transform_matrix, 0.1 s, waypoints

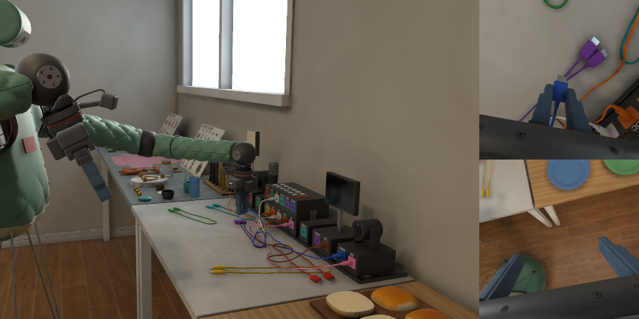R 394 -525 352, 41 8 -91, 20 -98 0, 110. L 798 250 76, -1 2 -100, 84 54 0, 19. Base. Camera 498 -1392 549, 17 97 -17, 99 -17 2
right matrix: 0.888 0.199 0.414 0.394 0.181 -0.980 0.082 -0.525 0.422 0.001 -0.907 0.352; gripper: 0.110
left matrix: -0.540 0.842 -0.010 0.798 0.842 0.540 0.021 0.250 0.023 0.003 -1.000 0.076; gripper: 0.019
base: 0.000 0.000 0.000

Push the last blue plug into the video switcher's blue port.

right matrix: 0.891 0.198 0.408 0.394 0.182 -0.980 0.078 -0.525 0.415 0.004 -0.910 0.352
left matrix: -0.082 0.997 -0.003 0.818 0.985 0.082 0.155 0.218 0.154 0.010 -0.988 0.130; gripper: 0.000
